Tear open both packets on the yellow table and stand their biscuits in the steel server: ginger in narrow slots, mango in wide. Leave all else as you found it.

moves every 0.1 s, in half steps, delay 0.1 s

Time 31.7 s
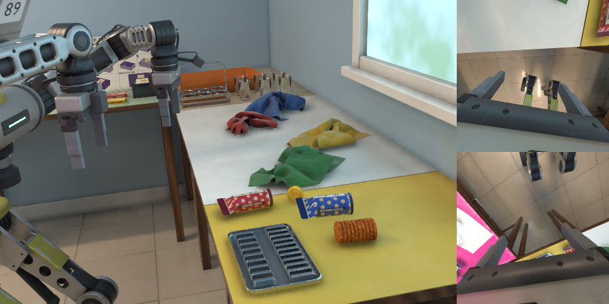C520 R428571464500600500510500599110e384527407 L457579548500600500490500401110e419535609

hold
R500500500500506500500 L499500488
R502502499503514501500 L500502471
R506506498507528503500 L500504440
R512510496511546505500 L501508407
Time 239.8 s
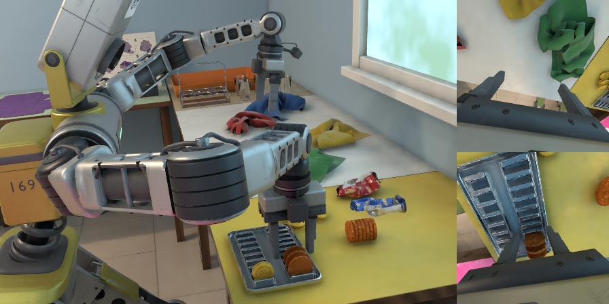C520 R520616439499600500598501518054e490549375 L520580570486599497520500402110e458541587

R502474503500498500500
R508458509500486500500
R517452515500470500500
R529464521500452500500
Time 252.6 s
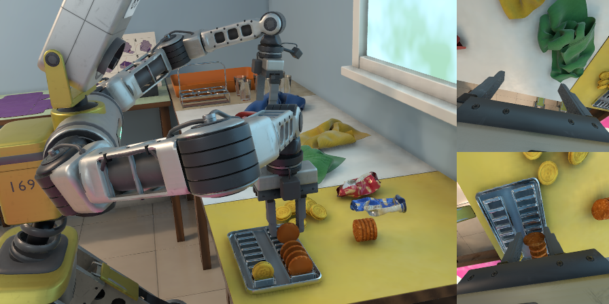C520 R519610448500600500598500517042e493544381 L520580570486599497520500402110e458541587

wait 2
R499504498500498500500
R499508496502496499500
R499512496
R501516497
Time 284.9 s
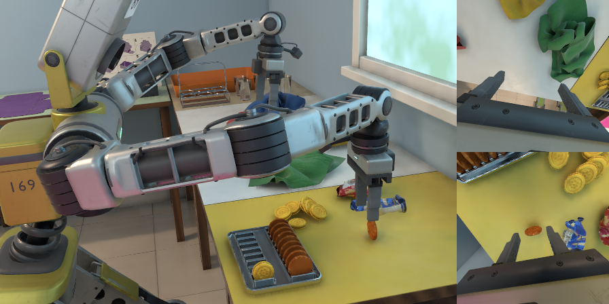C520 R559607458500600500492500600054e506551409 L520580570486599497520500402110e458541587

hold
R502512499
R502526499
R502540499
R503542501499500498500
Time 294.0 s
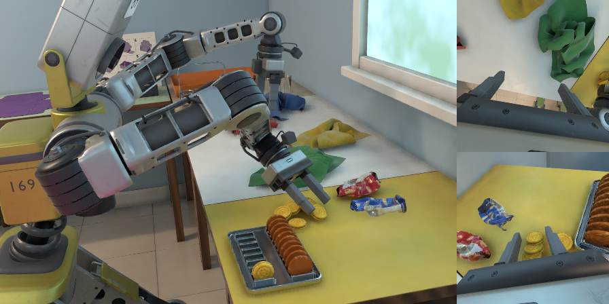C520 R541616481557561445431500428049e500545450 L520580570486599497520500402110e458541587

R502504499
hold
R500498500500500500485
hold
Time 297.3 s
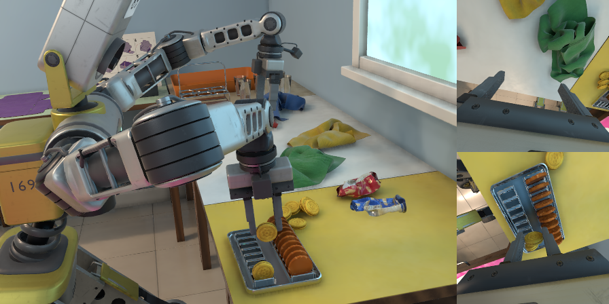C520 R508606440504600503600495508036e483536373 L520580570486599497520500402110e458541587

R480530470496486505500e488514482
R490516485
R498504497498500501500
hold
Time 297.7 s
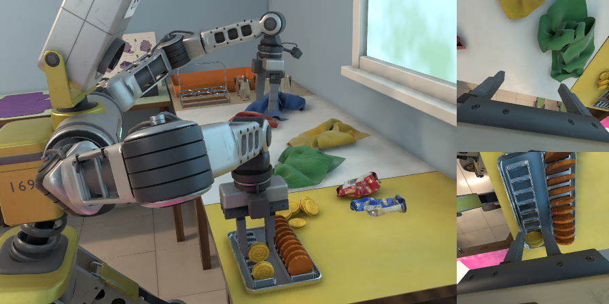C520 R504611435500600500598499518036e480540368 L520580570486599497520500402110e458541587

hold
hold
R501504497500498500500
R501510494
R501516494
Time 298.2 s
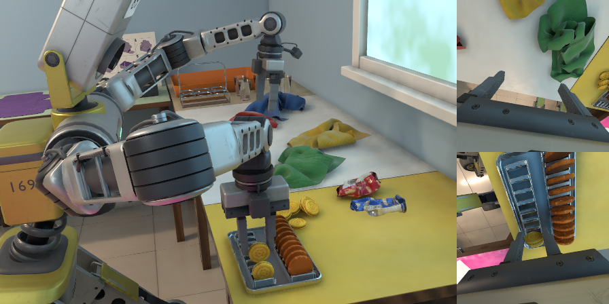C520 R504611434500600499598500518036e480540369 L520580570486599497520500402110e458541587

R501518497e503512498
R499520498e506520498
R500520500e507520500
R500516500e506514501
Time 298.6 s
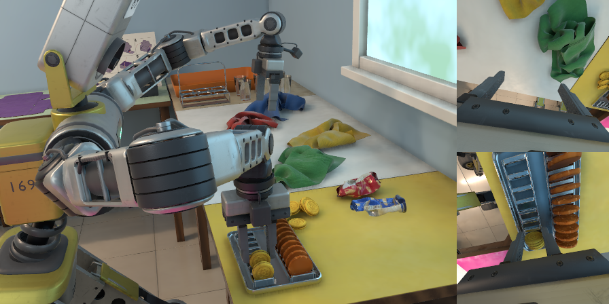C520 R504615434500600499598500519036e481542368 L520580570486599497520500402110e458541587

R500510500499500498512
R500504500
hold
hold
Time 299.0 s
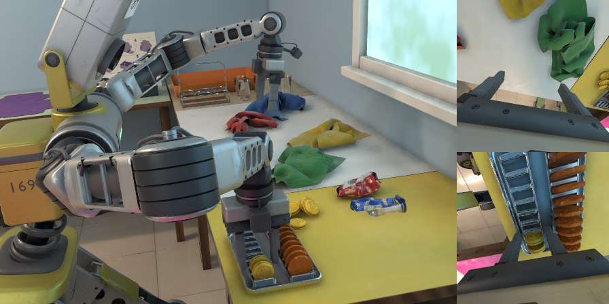C520 R504617434500600499598500519048e482544368 L520580570486599497520500402110e458541587

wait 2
R500488500
R501474504502502499500
R506456515504514495500
R513448525506528491500
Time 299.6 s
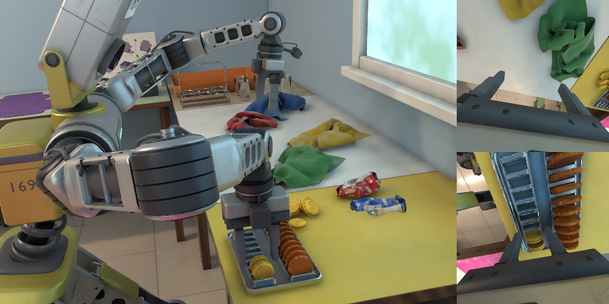C520 R504615434501600499598499518048e481543368 L520580570486599497520500402110e458541587

R522460538509544484500
R530482547512558479500
R534494552515564475500e522472536
R534498552515566475500
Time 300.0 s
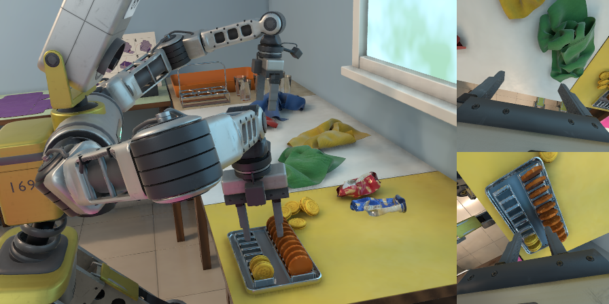C520 R509607442512599504599489488048e483539371 L520580570486599497520500402110e458541587

R532498553513566474500
R534498552516566474500
R532496551516566474500
R533498548516568474500e533476579
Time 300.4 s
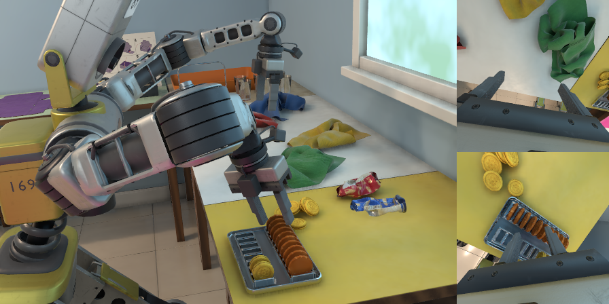C520 R516606453532595503578475442048e489533383 L520580570486599497520500402110e458541587

R531498549515568475500
R531496549515566475500
R530496547516566474500
R530496547516566474500
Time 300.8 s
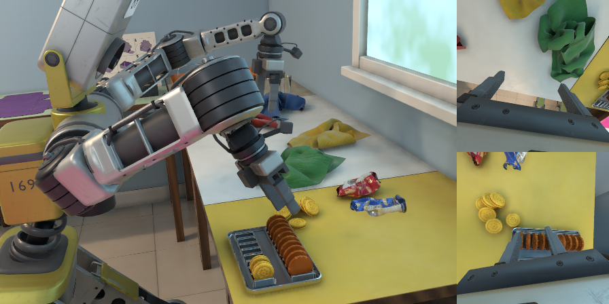C520 R522606463548587493536473411048e496529401 L520580570486599497520500402110e458541587

R529498546515566475500e516504601
R529498546513566474500e509506601
R526498545513566474500e505512599
R526498545515566475500
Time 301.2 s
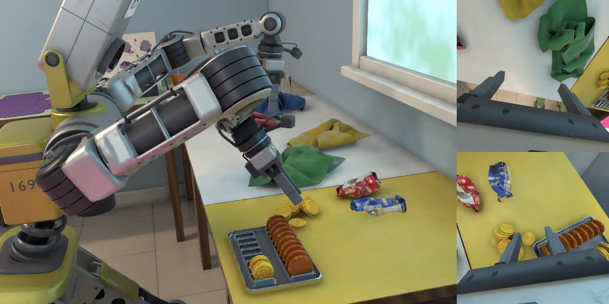C520 R529605473556579476485481403048e500530422 L520580570486599497520500402110e458541587

R525502546516562477500
R523508545512552479500
R518512536507534485500
R513514525504518492500
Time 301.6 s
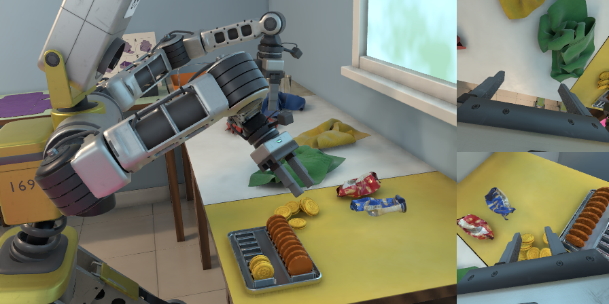C520 R534606483554573458442496419048e500536440 L520580570486599497520500402110e458541587

R506510513
hold
hold
hold
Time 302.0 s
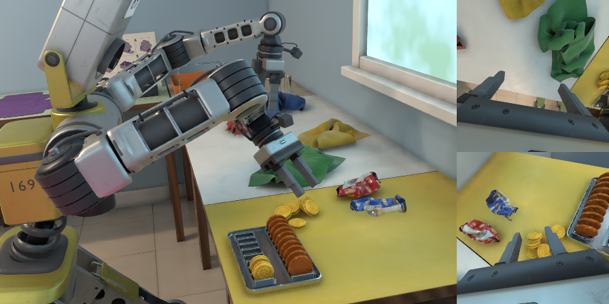C520 R536608486553572455435500424048e499539446 L520580570486599497520500402110e458541587

hold
R506512498501502502500
R509524496503506505500
R511536495503506505500
R510538493502504503500
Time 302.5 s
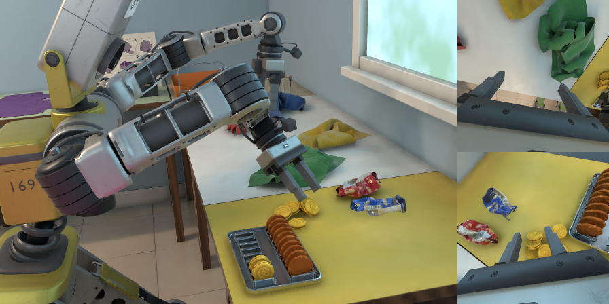C520 R537611486550574455433500425048e500541445 L520580570486599497520500402110e458541587

R507532493501502502500
R507520495
R503510498
hold
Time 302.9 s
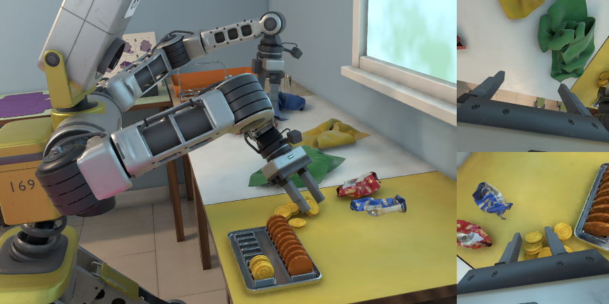C520 R539617485549575455432500426048e501545445 L520580570486599497520500402110e458541587

hold
R500500500500500500486
hold
hold
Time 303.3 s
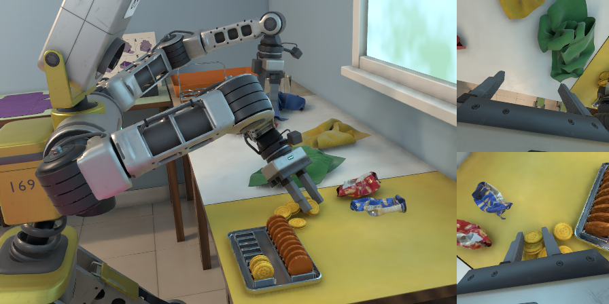C520 R539617485549575455432500426036e501545445 L520580570486599497520500402110e458541587

R500500500500500500497
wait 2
R498488501
R497470499500498500500
R491448494498488504500
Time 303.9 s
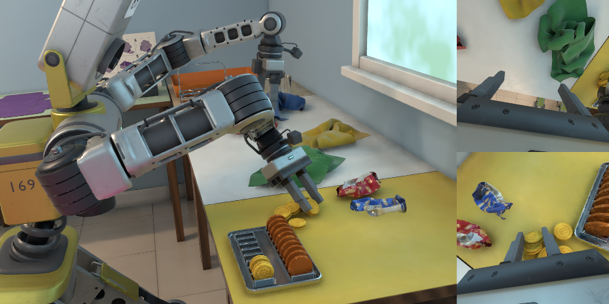C520 R538616485549575455432500426036e501545445 L520580570486599497520500402110e458541587

R486436487496476508500
R480442475493458515500
R475458467488442521500
R471480462487432524500
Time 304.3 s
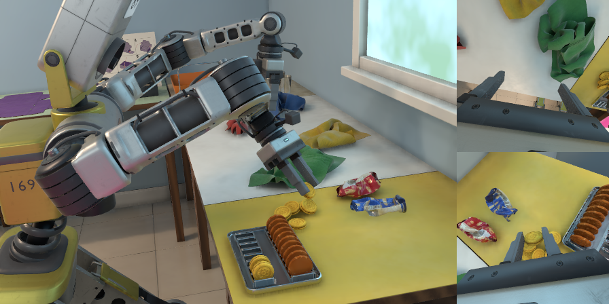C520 R536605482552576462447494415036e501535437 L520580570486599497520500402110e458541587

R471494462485430525500e494474410
R471502462487432526500e490484412
R472504463487432526500
R471504462485432525500
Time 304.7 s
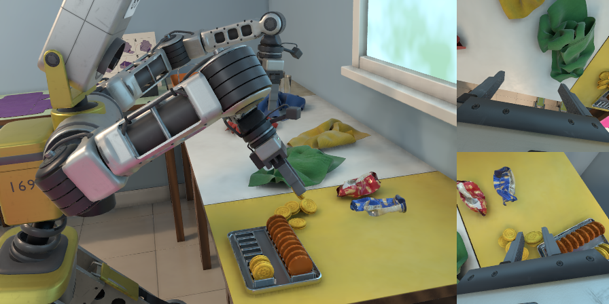C520 R530602474553583481497479402036e499529417 L520580570486599497520500402110e458541587

R468502461485432525500
R467502462485432525500
R468502461487430526500
R467504459487430526500e476514427
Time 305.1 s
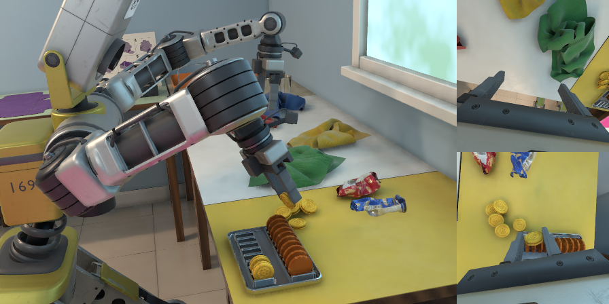C520 R523602466543590496548474416036e496531399 L520580570486599497520500402110e458541587

R466504458487430524500
R466502458487430524500
R465502456485432525500
R465502456485432525500
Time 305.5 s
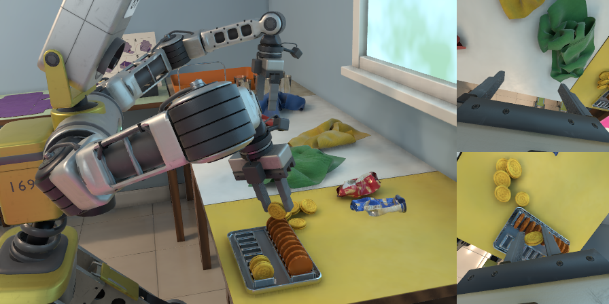C520 R516603457525597505587480454036e491535384 L520580570486599497520500402110e458541587

R464506455485432525500
R462520448487438524500
R461532444489450520500e481524465
R470536453494468512500e480516470
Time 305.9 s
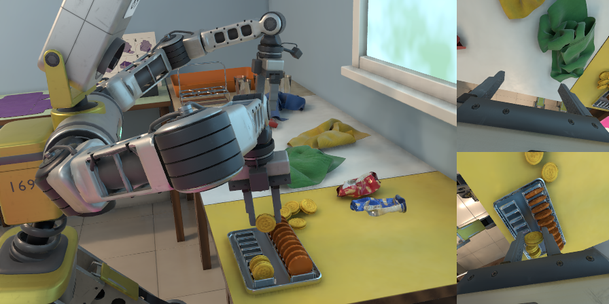C520 R508605447506600503600494502036e488540376 L520580570486599497520500402110e458541587

R480530470496484505500e486516476
R490516485498494501500e494514487
R497506495498498501500e498504494
hold
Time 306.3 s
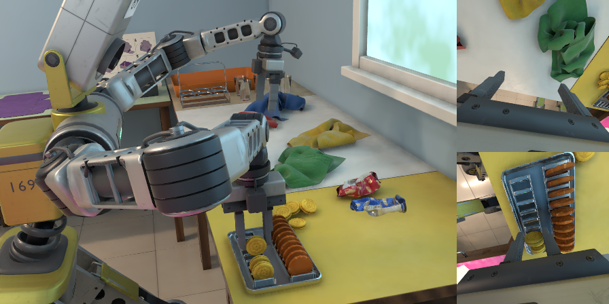C520 R503611440500600500598500517036e485544371 L520580570486599497520500402110e458541587

hold
hold
R501502497499498498500
R501506494
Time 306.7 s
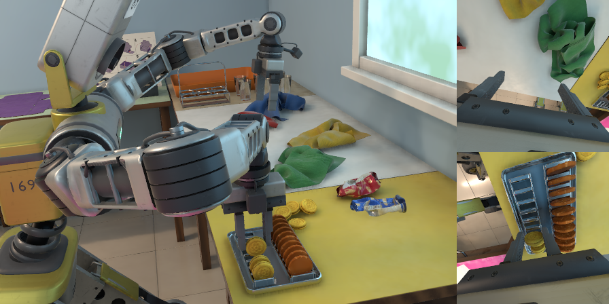C520 R503611439500600500598500518036e485544371 L520580570486599497520500402110e458541587

R501512494
R502518499
R500522500
R500522500
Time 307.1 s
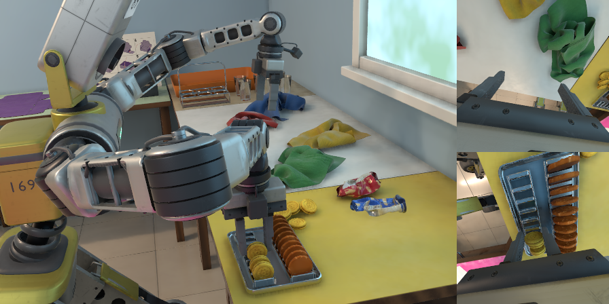C520 R503614439500600500598500519036e485545370 L520580570486599497520500402110e458541587

R500516500
R500510500500500500512
hold
hold
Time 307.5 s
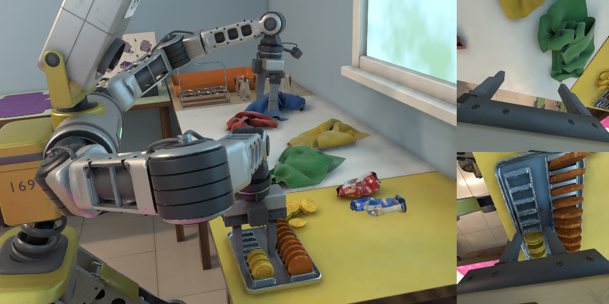C520 R503617439500600499598500519048e485546371 L520580570486599497520500402110e458541587

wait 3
R501488502
R501472504500502500500
R506456515504514495500
R513450525505528489500
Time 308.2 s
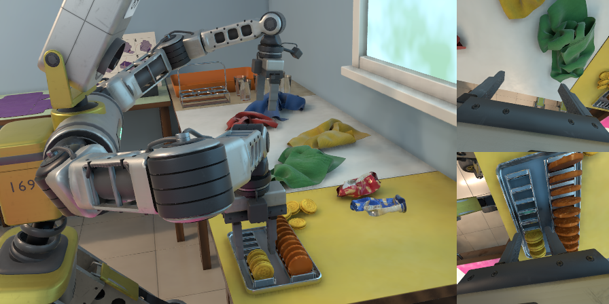C520 R503614439500600500598500518048e485546371 L520580570486599497520500402110e458541587

R522462538509544484500e508468522
R529480548512558479500
R532494551513564476500
R532498551515566475500
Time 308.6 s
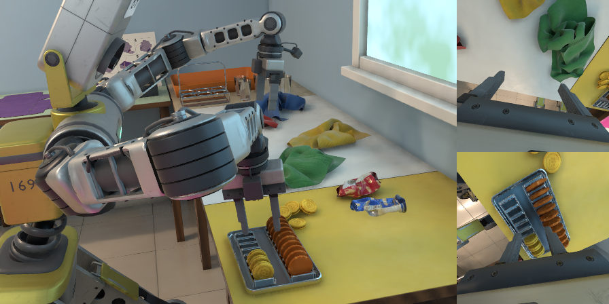C520 R508606447512599504599489487048e487540375 L520580570486599497520500402110e458541587

R532498551515566475500
R532498551515566475500e529476563
R534498549515566475500e529476570
R533498548515566475500e529480577
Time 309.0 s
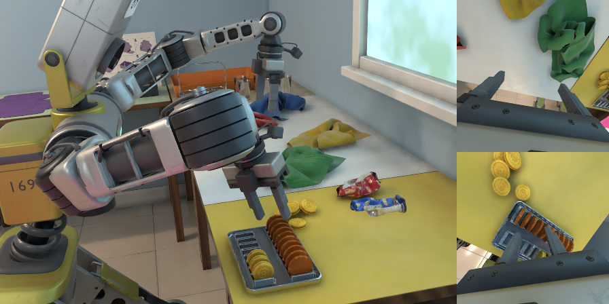C520 R515606457531595503578476442048e493535386 L520580570486599497520500402110e458541587

R530498547515568475500e528484583
R529498546516568477500e524490588
R529496546515566475500
R529496546515566475500
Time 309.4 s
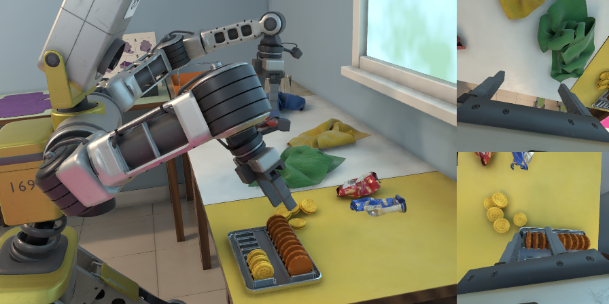C520 R521606468547588493536474410048e498532404 L520580570486599497520500402110e458541587

R529498546515566475500
R528498544515566475500
R528496544515566475500
R526498545515564475500
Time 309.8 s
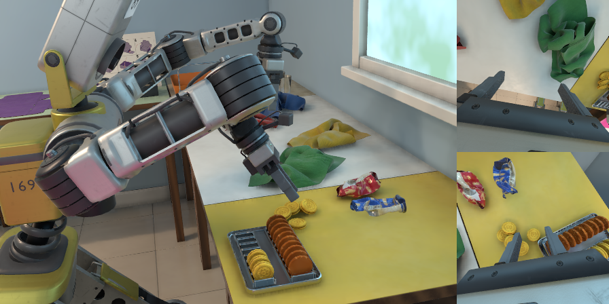C520 R527605477555580477485482403048e501533423 L520580570486599497520500402110e458541587

R523502545514560478500
R522508543511554480500
R519512535507536485500
R513514525504516492500
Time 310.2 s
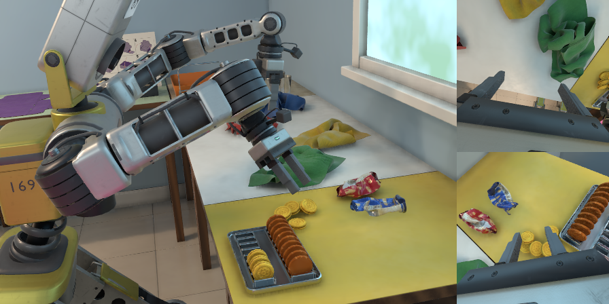C520 R533605487553575460442496418048e501539442 L520580570486599497520500402110e458541587

hold
R502502503
R500500500500500500500
hold
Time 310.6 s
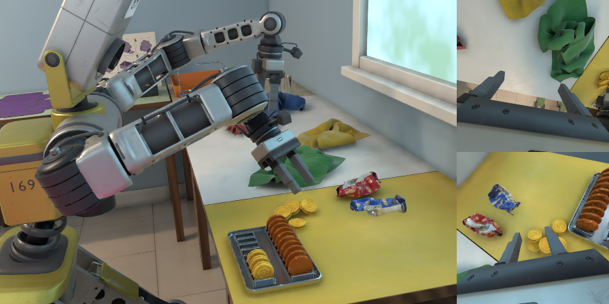C520 R534607490552574457436500423048e500542446 L520580570486599497520500402110e458541587

hold
R505514497500504500500
R509526496500510500500
R511538495500512500500
R512540492500510500500
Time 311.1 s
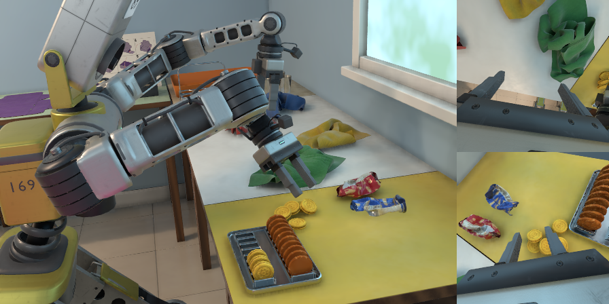C520 R535610490550574455434500425048e500544447 L520580570486599497520500402110e458541587

R509534492
R505524494e501506502
hold
R500502500
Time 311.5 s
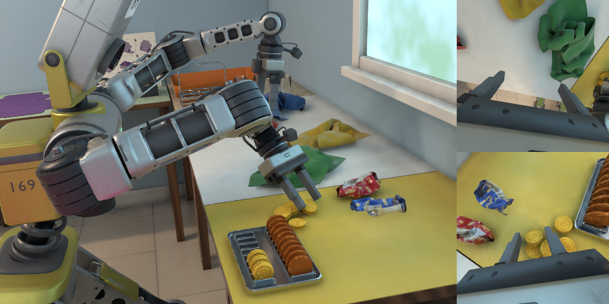C520 R537617488548574453430500428048e501548448 L520580570486599497520500402110e458541587

hold
R500500500500500500486
hold
hold
